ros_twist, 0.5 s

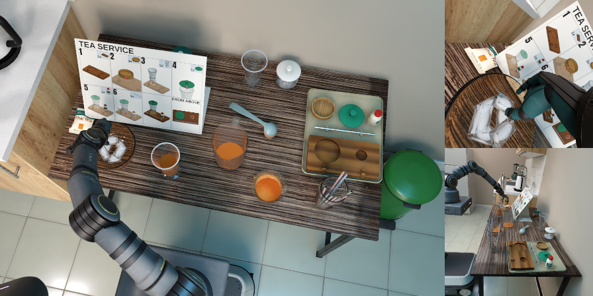R 504 377 83, 2 -7 -100, 98 21 0, 23, tips 13 15 104, 13 64 105, 5 37 62. Base. Camera 43 -117 1363, 36 8 -93, 19 -98 -1

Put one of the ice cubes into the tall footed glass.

twist: {linear: {x: 0.001, y: -0.007, z: -0.056}, angular: {x: 0.00, y: 0.00, z: 0.00}}
gripper: {position: 0.022}
thumb: {thumb_x: 0.000, thumb_y: 0.000, thumb_z: 0.000}
index: {index_x: 0.000, index_y: 0.000, index_z: 0.000}
middle: {middle_x: 0.000, middle_y: 0.000, middle_z: 0.000}
cmd_vel: {linear: {x: 0.000, y: 0.000}, angular: {z: 0.000}}
